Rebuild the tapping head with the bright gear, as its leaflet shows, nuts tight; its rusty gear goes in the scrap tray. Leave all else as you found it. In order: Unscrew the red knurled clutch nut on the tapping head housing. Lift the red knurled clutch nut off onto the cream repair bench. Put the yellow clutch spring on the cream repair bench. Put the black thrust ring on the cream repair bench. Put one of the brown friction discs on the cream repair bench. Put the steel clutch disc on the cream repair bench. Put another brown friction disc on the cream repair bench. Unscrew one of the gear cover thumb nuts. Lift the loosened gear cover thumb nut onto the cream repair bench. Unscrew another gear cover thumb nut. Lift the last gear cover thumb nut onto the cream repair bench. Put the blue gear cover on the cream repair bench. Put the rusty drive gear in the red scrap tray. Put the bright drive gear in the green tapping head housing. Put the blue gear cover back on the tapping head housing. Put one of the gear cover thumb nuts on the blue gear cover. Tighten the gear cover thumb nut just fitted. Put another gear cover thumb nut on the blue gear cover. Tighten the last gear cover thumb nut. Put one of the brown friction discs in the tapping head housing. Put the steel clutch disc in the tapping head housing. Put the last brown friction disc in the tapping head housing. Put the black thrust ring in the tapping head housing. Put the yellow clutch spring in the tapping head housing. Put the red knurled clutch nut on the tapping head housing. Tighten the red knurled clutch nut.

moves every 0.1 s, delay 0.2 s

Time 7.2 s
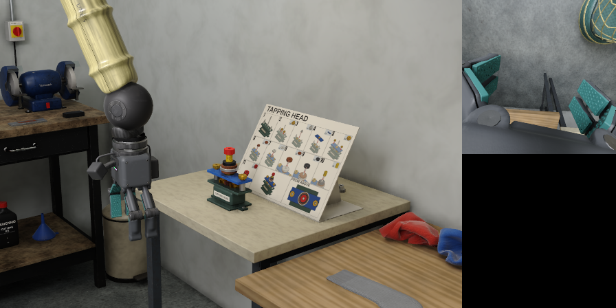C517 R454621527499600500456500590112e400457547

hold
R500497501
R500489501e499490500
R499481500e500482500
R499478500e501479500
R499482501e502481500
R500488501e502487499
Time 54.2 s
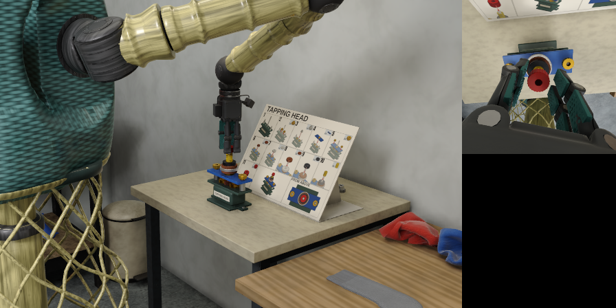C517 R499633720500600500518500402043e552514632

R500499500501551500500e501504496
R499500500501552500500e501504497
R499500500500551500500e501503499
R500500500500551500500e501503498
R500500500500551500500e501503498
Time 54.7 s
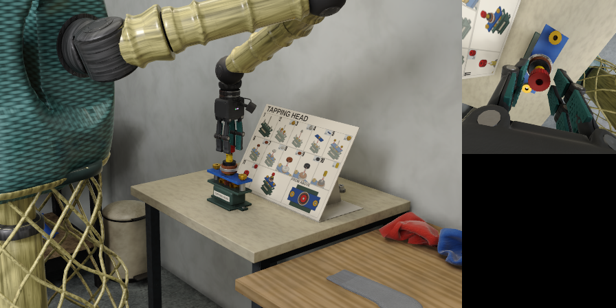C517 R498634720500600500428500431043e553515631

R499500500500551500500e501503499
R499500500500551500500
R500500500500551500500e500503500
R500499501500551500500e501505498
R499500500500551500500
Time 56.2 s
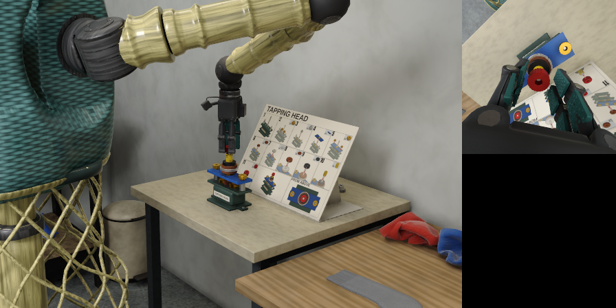C517 R498634720500600500525500597043e554520629

R500500500500499500461
hold
hold
R500500501500485500500e500501500
R500500501500463500500
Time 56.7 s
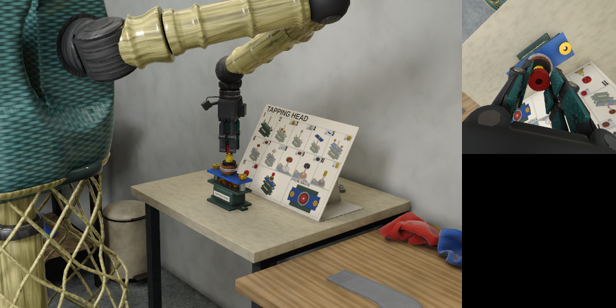C517 R498633720500600500524500597030e554520629

R500500501500452500500e499497502
R500500501500449500500e499498502
R500500501500448500500e499498502
R500500500500448500500
R500500500500448500500e499497502
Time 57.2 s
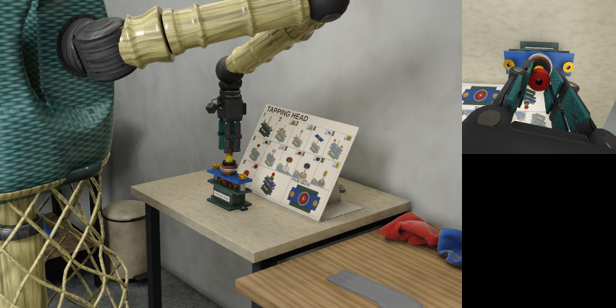C517 R498633720499600500452500588030e554519629

R500500501500448499500e500499502
R500500501500449500500
R500500501500449500500e499497502
R500500501500448499500
R500500500500448500500e499498502
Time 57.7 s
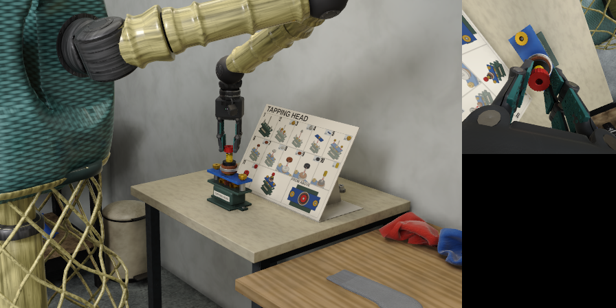C517 R498633720499600500400499508030e554517630

R500500500500449500500
R500500500500449499500e499498502
R500500500500449500500
R500500501500449500500e499497502
R500500501500449499500e500499502
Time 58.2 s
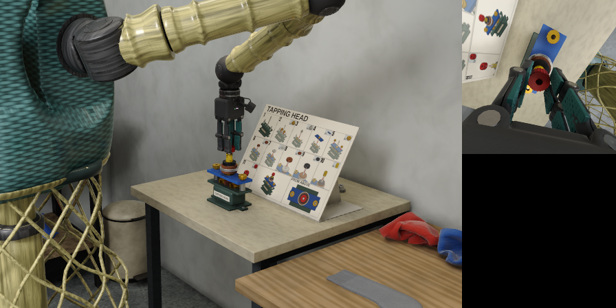C517 R498633720500600500438500421030e553515631

R500500501500448500500
R500500501500448500500e499497501
R500500501500449500500
R500500501500449500500e500499501
R500500501500449500500
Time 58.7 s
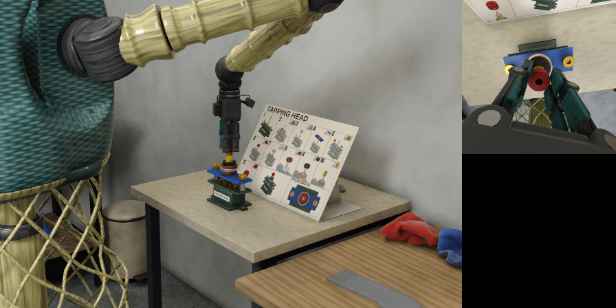C517 R498633720500600500531500405030e553514632

R500500501500451500500e499499502
R500499501500451500500
R500499501500451500500e499498500
R500498501500451499500
R500498500500451500500e499497500
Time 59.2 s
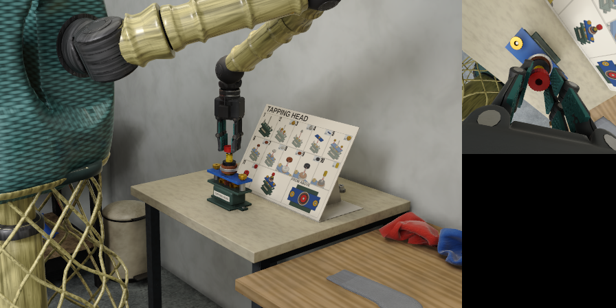C517 R498633720500600500596500470030e552512632

R500498501500456500500e500500499
R500499501500474500500
hold
hold
hold
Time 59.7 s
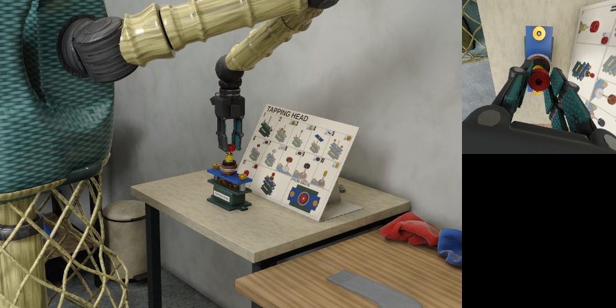C517 R499633720500600500592500539030e552511632

hold
R498491500500507500500
R496484503500515500500
R486488513500523500500e497493516
R475499523500528500500e496498537
R471516528500530500500e495506550
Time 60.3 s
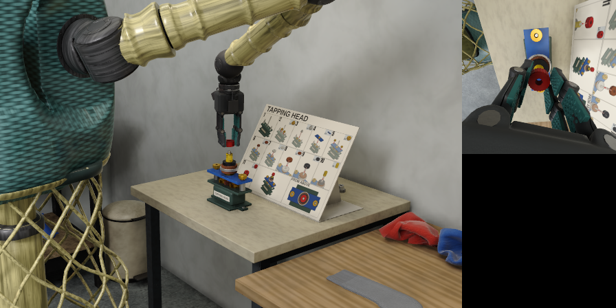C517 R497628721500600500597500524030e551509632

R470528529500531500500e494515556
R470533527500531500500e493521556
R471534527501530500500e492525553
R470534527501530500500e491528549
R470534528501531500500e489530547
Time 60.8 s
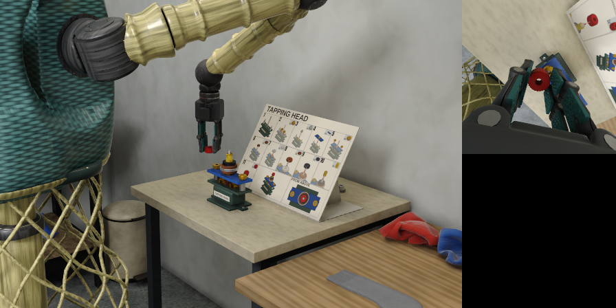C517 R481640736500600499594499466030e548513659

R471535528501531500500e487532545
R472536526501530500500e486533542
R476540522501525500500e487536536
R482543517501518500500e489538528
R490538509501510500500e493532517
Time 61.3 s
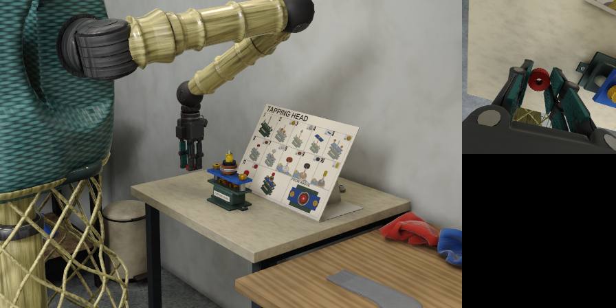C517 R465660751500600499561499421030e541530686

R496529503e496523509
R500517500e499515502
R500509499e500509500
R500503500e500503500
Re499499502
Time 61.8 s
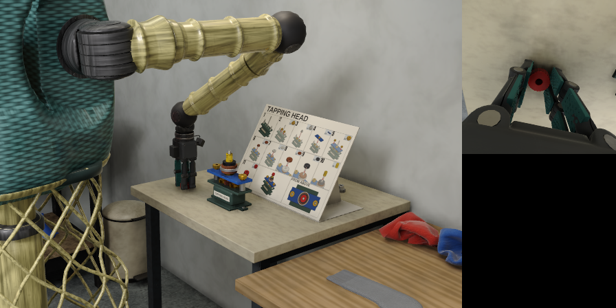C517 R461676754500600500550500414030e537545695

hold
hold
R500501500500500500513
hold
hold
hold
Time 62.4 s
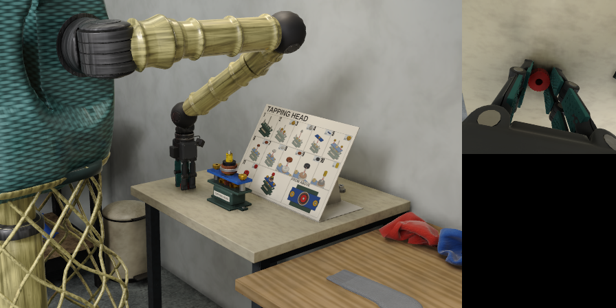C517 R461676754500600500550500414030e537545695

hold
hold
hold
hold
R500499500500501500500
R500492500500507500500
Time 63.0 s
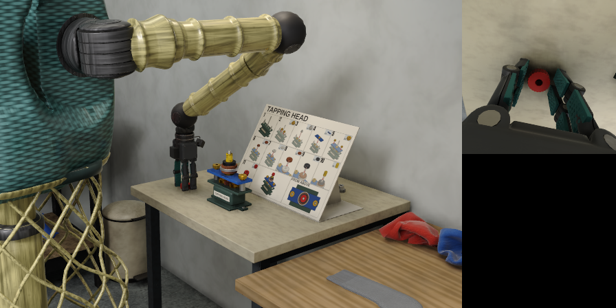C517 R462676754500600500550500414043e537546695

R500482500500514500488e505492492
R504469496500522500500e508486485
R509460491500528500500e513479475
R516459484501531500500e517477465
R523463477500531500500e519477458
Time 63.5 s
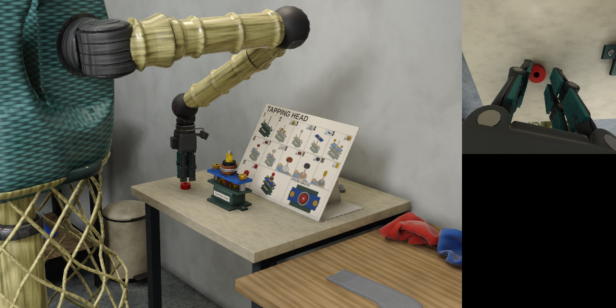C517 R463666753500600500526500403031e539542691

R528467474499530500500e519479454
R530471471499530500500e517483451
R530472471500531500500e516484447
R531472471500531500500e513485446
R531472470499531500500e510486446
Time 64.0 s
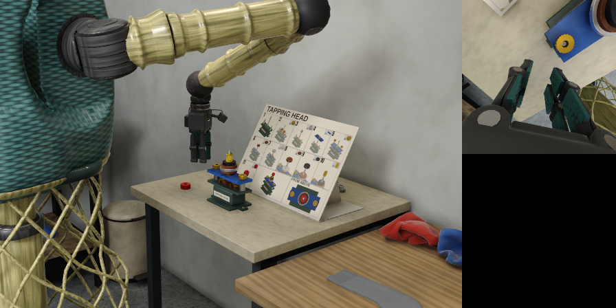C517 R477647740500600500468500405031e549530668

R531473470499529500500e507487446
R532476470499524500500e506490443
R530483471499518500500e504495447
R521503480499510500500
R510521492
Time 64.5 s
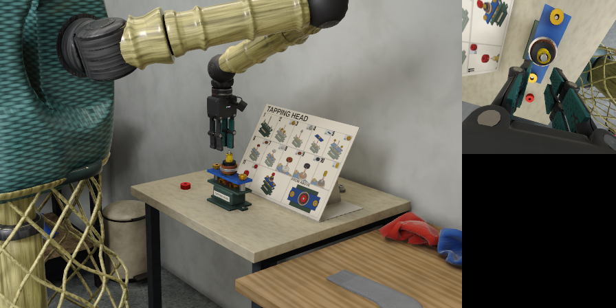C517 R494632724500600500424500435031e555523636

R503522500
R499514501
R498506499
hold
R500500500
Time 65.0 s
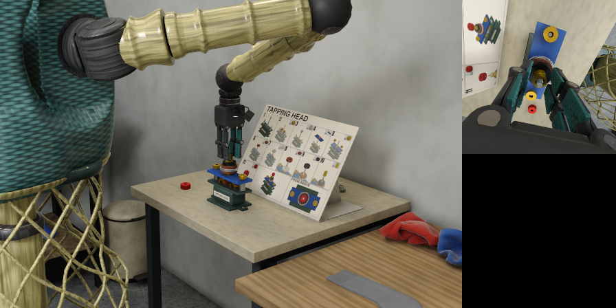C517 R498640720500600499421499439031e556526630

hold
R500500501
hold
hold
R499500501
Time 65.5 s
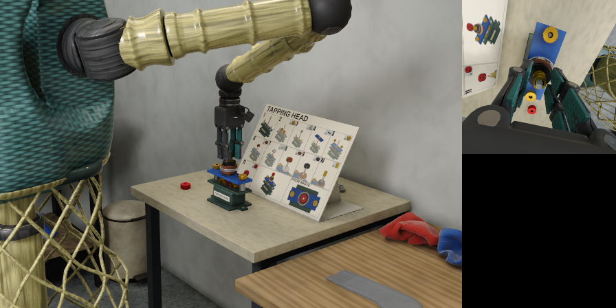C517 R498640720500600500421500439031e556526630

R499500501500500500469
hold
hold
hold
R500495501
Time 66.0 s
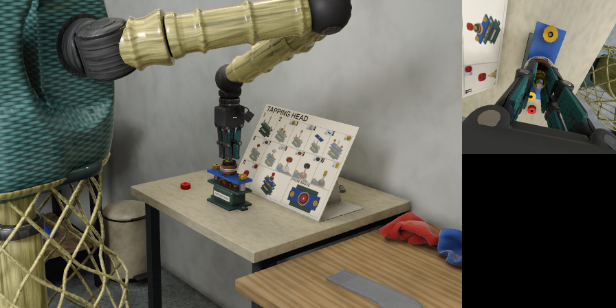C517 R498640720500600500421500439017e556526630

R500486501e499496495
R499473500e498489490
R499459499e496481486
R505458495e496481478
R514470488e497489469
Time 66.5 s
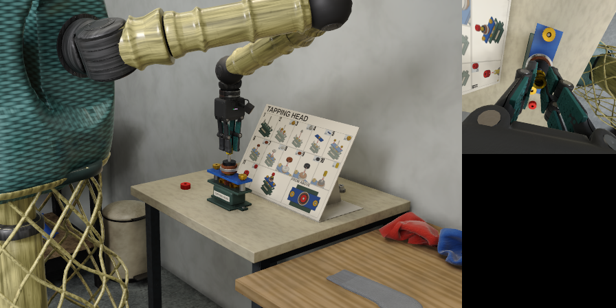C517 R498631720500600500421500439017e555523627

R521493482e499502466
R526520478e501515470
R528536477e502522472
R527540477e501522475
R526539477e500521475
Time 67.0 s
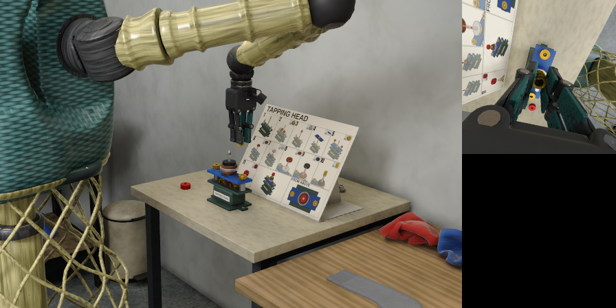C517 R509627711499600500421499439017e554521612

R525538477e499522477
R525539478
R523542480
R517545486e501520496
R510548491e503522506
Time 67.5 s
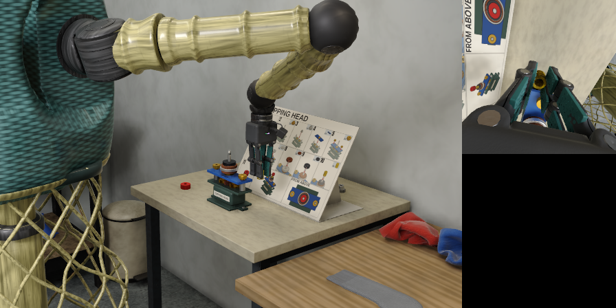C517 R523649699499600500421499439017e554533599

R505544495e504518511
R502534498e503515512
R500523500
R500512500
R499504500
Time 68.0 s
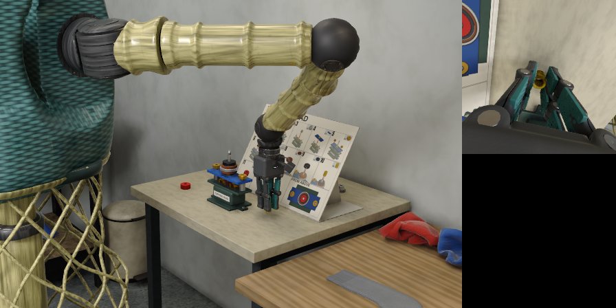C517 R528672695500600499421499439017e556543601

R499501500
hold
hold
R499501500500500500514
hold
hold
